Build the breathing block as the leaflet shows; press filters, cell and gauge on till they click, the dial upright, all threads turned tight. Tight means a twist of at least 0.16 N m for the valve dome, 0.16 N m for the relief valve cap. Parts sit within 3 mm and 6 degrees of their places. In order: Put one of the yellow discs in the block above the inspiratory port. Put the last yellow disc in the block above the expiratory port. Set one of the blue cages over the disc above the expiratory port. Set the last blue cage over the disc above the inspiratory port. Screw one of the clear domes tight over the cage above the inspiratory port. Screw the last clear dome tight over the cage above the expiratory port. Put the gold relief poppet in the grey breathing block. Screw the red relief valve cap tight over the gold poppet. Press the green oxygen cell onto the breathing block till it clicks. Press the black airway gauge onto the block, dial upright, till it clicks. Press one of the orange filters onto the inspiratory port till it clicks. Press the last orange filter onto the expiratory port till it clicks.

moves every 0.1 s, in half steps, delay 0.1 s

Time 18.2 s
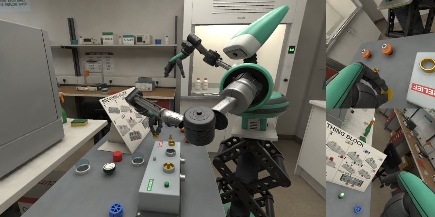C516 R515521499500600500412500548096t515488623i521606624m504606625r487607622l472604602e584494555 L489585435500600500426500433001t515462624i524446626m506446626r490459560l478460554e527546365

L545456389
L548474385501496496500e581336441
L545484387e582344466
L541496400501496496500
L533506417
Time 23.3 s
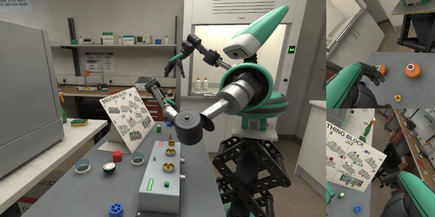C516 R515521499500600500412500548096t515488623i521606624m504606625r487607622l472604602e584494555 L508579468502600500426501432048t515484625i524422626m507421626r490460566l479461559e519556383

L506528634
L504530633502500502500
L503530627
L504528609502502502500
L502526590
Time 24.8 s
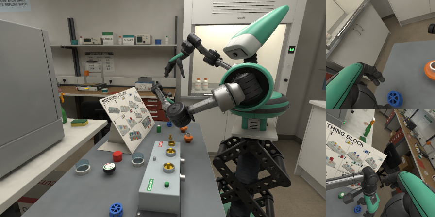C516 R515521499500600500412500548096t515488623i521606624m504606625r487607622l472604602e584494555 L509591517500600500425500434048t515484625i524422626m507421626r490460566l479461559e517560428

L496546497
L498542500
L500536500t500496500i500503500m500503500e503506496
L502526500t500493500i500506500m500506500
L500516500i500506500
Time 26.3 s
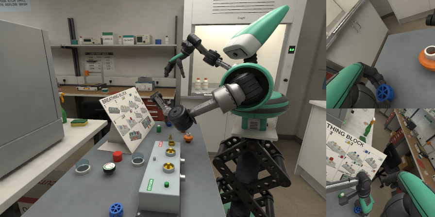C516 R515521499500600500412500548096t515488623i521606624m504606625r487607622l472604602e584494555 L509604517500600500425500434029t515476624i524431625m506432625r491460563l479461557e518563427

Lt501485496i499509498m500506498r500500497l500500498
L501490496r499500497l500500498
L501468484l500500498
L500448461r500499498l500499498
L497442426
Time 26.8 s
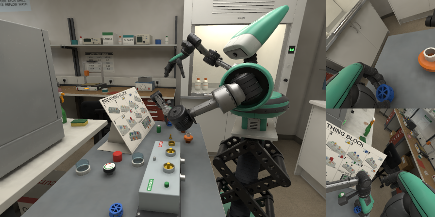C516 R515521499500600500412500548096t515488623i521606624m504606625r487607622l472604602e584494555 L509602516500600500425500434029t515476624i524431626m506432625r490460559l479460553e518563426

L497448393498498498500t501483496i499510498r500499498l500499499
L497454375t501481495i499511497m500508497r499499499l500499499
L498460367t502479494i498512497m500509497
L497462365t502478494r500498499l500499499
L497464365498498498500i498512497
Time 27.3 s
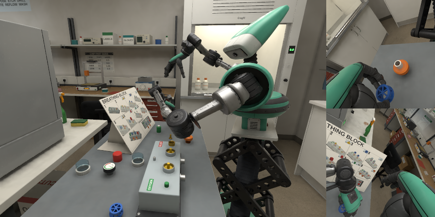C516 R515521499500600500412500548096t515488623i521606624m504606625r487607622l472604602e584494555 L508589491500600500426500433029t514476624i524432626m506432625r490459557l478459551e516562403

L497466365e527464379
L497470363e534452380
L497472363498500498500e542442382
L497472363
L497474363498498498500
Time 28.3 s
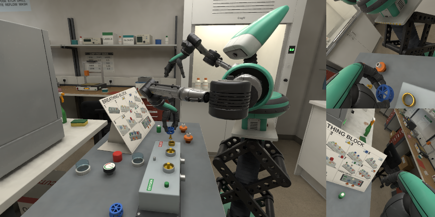C516 R515520499500600500412500548096t515488623i521606624m504606625r487607622l472604602e584494555 L506575423501600499427500432029t514476624i524432626m506432625r490457556l478458551e541518350

L497496385498498498500
L498508410t502480495i499512497m500508497
L498524440t503478494m500509497
R500498500 L498530469i498512497
L500522490t502483496i498510497m500507498
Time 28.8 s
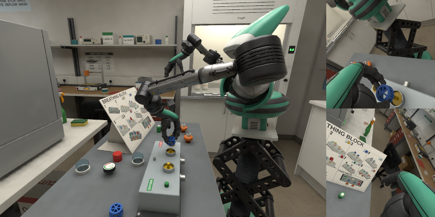C516 R515521499500600500412500548096t515488623i521606624m504606625r487607622l472604602e584494555 L505575397502600499428501431029t514476624i525432626m506432625r490457556l478458551e553501348

Lt502485496m500506498
Li498509498
hold
hold
L500502500
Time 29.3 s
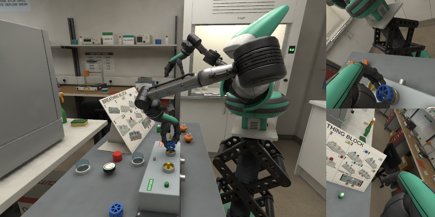C516 R515520499500600500412500548096t515488623i521606624m504606625r487607622l472604602e584494555 L505578396502600498428500431030t514476624i524431626m507432625r490457556l478458551e553502348

L502506502502500498500
L502510502
L502512500
L500512500
L500512500
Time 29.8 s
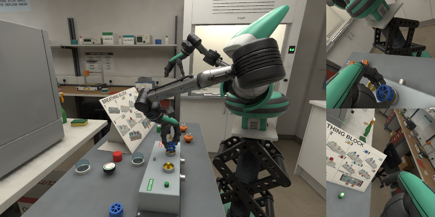C516 R515520499500600500412500548096t515488623i521606624m504606625r487607622l472604602e584494555 L505579396503600499428502431030t515476624i523431626m507432625r490457556l478458551e552503348

L500510500
L500508500
L500504500
hold
hold
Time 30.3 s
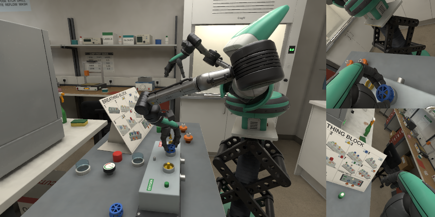C516 R515520499500600500412500548096t515488623i521606624m504606625r487607622l472604602e584494555 L505582396503600499428502431030t515476624i523431626m507432625r490457556l478458551e551504348

Lt501488497i499508498m500505498
Lt501495499i500503499m500502499
Lt500501500i500499500m500499500
Lt500501500
Lt500501500i500498500m500498500
Lt500502500i500498500m500498500
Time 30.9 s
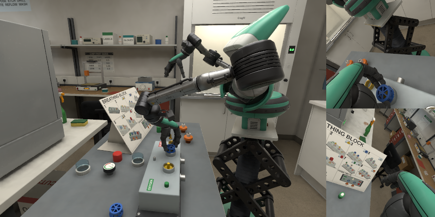C516 R515520499500600500412500548096t515488623i521606624m504606625r487607622l472604602e584494555 L505582396503600499428502431033t515478624i524430626m507430625r490457556l478458551e551504348

Lt500505500i500494500m500494500r500500501l500500501
Lt500506500i500494500m500494500r500502504l500502504
Lt500504500r500501503l500501503
Lr500502506l500501504
L500496500i500499500m500498500l500500503
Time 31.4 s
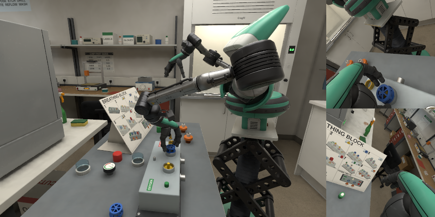C516 R515520499500600500412500548096t515488623i521606624m504606625r487607622l472604602e584494555 L505582396503600499428502431045t514484624i524423626m507423625r490458559l478459554e551504348

L498476498500498500500t501501500i500499500r500500504l500500503
L493454493500492500500r500500502
L475452471500472502500r500500503l501501503
L456470444498450502500
L439490420498438502500l501501502
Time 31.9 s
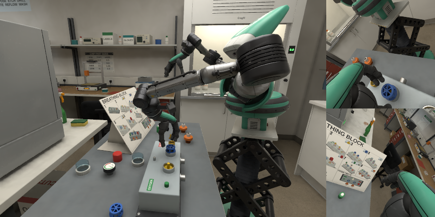C516 R515520499500600500412500548096t515488623i521606624m504606625r487607622l472604602e584494555 L502574392502600499437501422048t515484624i524422626m507422625r490460565l478460559e554501347

L430504410498434502500
L425514405500436502500e502522492
L425518405500436502500e494538489
L427524408500438502500e490542490
L427526408498438502500e485542493
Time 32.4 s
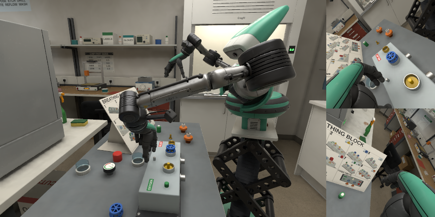C516 R515521499500600500412500548096t515488623i521606624m504606625r487607622l472604602e584494555 L484576370502600500488500401048t515485624i524422626m507422625r490460566l479461560e556503346

L428534410498440502500e480546496
L432538415498440502500
L441540427498444502500
L451538441498450502500
L466536458498462502500
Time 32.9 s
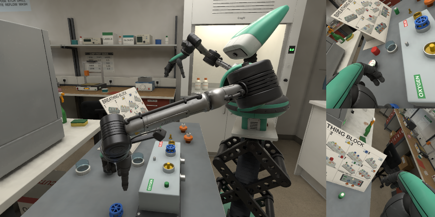C516 R515520499500600500412500548096t515488623i521606624m504606625r487607622l472604602e584494555 L468585349501600501538500407048t515485624i524422626m507422625r490460566l479461560e551514345

L477534475500474502500
L488524487500486502500
hold
hold
hold
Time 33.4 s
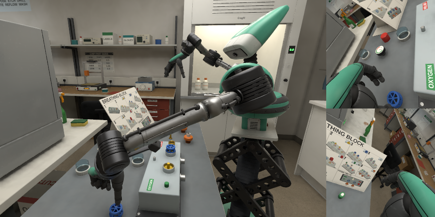C516 R515520499500600500412500548096t515488623i521606624m504606625r487607622l472604602e584494555 L464590344500600501553501415048t515485624i524422626m507422625r490460566l479461560e548517346

hold
L503514496
L505530495
L505542495
L503542496
L500538498
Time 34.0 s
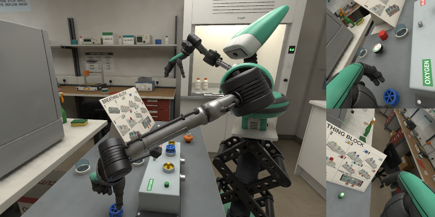C516 R515520499500600500412500548096t515488623i521606624m504606625r487607622l472604602e584494555 L464595343500600501552500415048t515485624i524422626m507422625r490460566l479461560e547519346

L500532500t500497500i500503500m500503500
L500522500t500495500i500506500m500505500
L500514500m500505500
Lt500496500i500506500m500505500
Lt500496500i500506500m500505500
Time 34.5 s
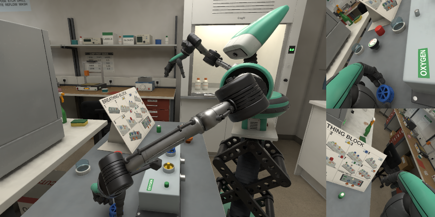C516 R515520499500600500412500548096t515488623i521606624m504606625r487607622l472604602e584494555 L464603343500600500552500415039t515481624i524427626m507426625r490460566l479461560e545522347

Li500506500m500505500
Lt500496500m500505500
Lt500501500i500501500m500505500
Lt500495499i499504499m500502499r500500499
Lt501486497i499508498m499505498r500500497l500500498
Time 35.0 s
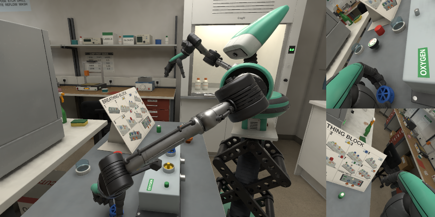C516 R515520499500600500412500548096t515488623i521606624m504606625r487607622l472604602e584494555 L464603343500600500552500415032t515480625i524432626m507433626r490460566l479461560e545522347

Lt501479495i499510497m499507497
Lr500500497l501500497
Lt501480495i498511497m500509497r500500497
Ll501499498
L499488504500502500500t502480495i498511497r500500497l500500498
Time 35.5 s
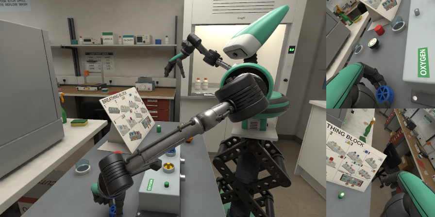C516 R515520499500600500412500548096t515488623i521606624m504606625r487607622l472604602e584494555 L464603343500600500552500415029t515477624i524434625m506433625r490460562l479461556e545522347

L498466508500506500500t502479495l500500498
L500444522500518500500i498512497r500500497l500500498
L501432543500536500500t502478494m500510496l500499498
L509432565500552500500r499499498l500499498
L522432574500560498500
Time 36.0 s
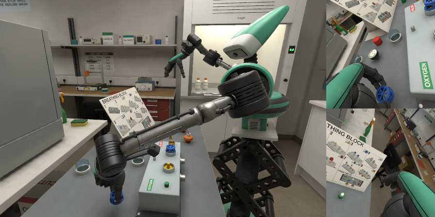C516 R515520499500600500412500548096t515488623i521606624m504606625r487607622l472604602e584494555 L464592349500600500537500407029t515477624i524434626m506433625r491460558l479460553e546520347

L539436571500562498500
L556440566502562498500r500499499l500499499
L574448558502560498500
L588454548502560498500
L596462538502558498500r500499499
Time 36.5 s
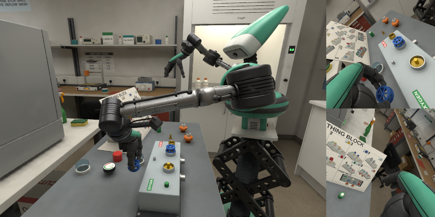C516 R515520499500600500412500548096t515488623i521606624m504606625r487607622l472604602e584494555 L477577365501600500486500401029t515477624i524434626m506433625r490458557l478458552e549515346

L602472529502554498500
L596484519502550498500
L584496511503544496500
L560510506503532496500
L536528503503518496500
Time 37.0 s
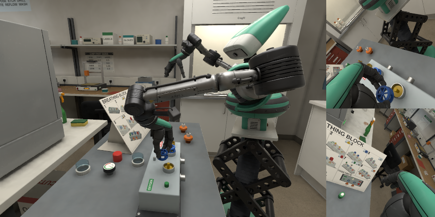C516 R515520499500600500412500548096t515488623i521606624m504606625r487607622l472604602e584494555 L500573371501600500445500416029t515477624i524434626m506433625r490458556l478458551e561506344

L518530502
hold
L502504498500500500500
hold
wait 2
L502504500496500497500
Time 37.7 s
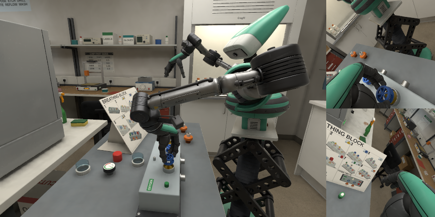C516 R515520499500600500412500548096t515488623i521606624m504606625r487607622l472604602e584494555 L503577371502600501441502419029t515477624i524434626m506433625r490458556l478458551e562506343

L504508501495500497500
L504510503
L502510502
L500512500
L500512500
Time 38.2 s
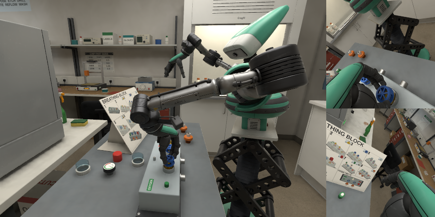C516 R515520499500600500412500548096t515488623i521606624m504606625r487607622l472604602e584494555 L503579371503600498441500419029t515477624i524434626m506433625r490458556l478458551e561506344

L500512500
L500508500
L500504500
hold
hold
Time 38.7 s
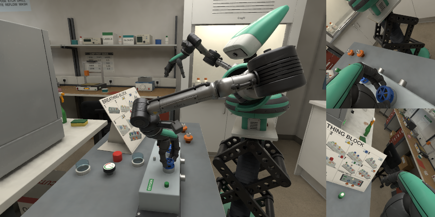C516 R515520499500600500412500548096t515488623i521606624m504606625r487607622l472604602e584494555 L503582371503600498441500419029t515477624i524434626m506433625r490458556l478458551e560507344

Lt501483496i499509497m500507497
Lt500494499i500503499m500502499
Lt500501500i500499500m500499500
Lt500501500i499499500m500499500
Lt500502500i499498500m500498500
Lt500502500i500498500m500498500
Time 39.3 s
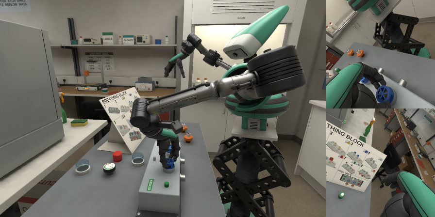C516 R515520499500600500412500548096t515488623i521606624m504606625r487607622l472604602e584494555 L503582371503600498441500419032t515479624i524432626m506431625r490458556l478458551e560507344

Lt500505500i500493500m500494500r500501501l500501501
Lt500505500i500491500m500493500r500503503l500502504
Lt500503500i500493500r500502506l500501503
Ll501502503
L500494500i500499500m500498500r500500503l501501504
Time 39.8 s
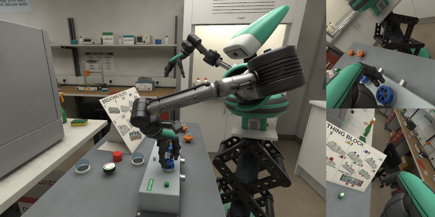C516 R515520499500600500412500548096t515488623i521606624m504606625r487607622l472604602e584494555 L503582371503600498441500419046t514484624i524423626m506424625r490460559l478460554e560506344

L496474501500498500500t501506500i500494500m500493500r500500502
L485456503500490500500t501507500i500493500m500492500r500500502l500499503
L459458510498470500500t500506500r500500502l500500502
L433476517498448502500r500500502e481504504
L407494524498434502500r500500502e468514506
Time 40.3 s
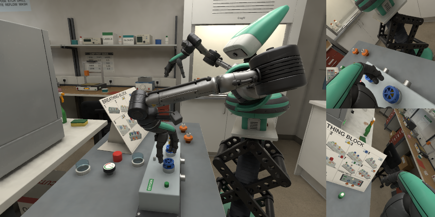C516 R515520499500600500412500548096t515488623i521606624m504606625r487607622l472604602e584494555 L500575372503600498448500414059t515490624i524416626m506416625r490460564l478461559e561506344

L395502526500432502500e462522507
L386508528500432502500
L384510530499434504500
L384514530497434504500
L386516530497436504500
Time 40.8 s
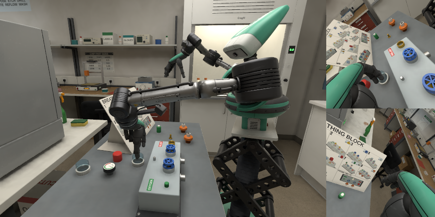C516 R515520499500600500412500548096t515488623i521606624m504606625r487607622l472604602e584494555 L474575378503600499503499400061t515491624i524416626m506415625r490460566l479461560e550513346

L384518530497436504500
L384518530499436504500
L384518530499436504500
L384520530499436504500
L386522530497434504500
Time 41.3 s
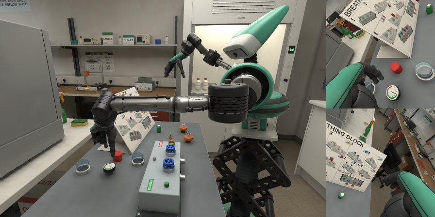C516 R515520499500600500412500548096t515488623i521606624m504606625r487607622l472604602e584494555 L446580386503600500555499416061t515491624i524416626m506415625r490460566l479461560e537527352

L390520529497434504500
L405516526497440505500
L425514519497448505500
L446512514497458504500
L462510509498468502500
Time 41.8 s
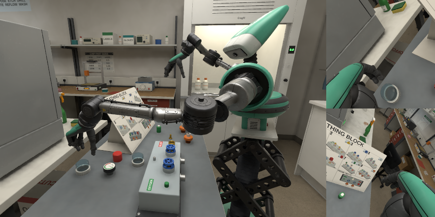C516 R515520499500600500412500548096t515488623i521606624m504606625r487607622l472604602e584494555 L421585392501600501589499455061t515491624i524415626m506415625r490460566l479461560e524538366

L478506506498482502500
hold
hold
L500498498500500502500
hold
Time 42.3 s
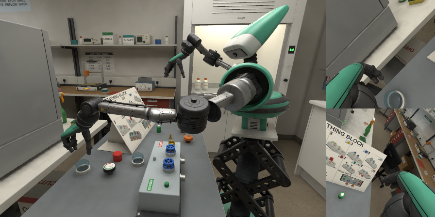C516 R515520499500600500412500548096t515488623i521606624m504606625r487607622l472604602e584494555 L416586393500600500595500468061t515491624i524415626m506415625r490460566l479461560e521540370

hold
L501518496
L502536490
L504550491
L501550496
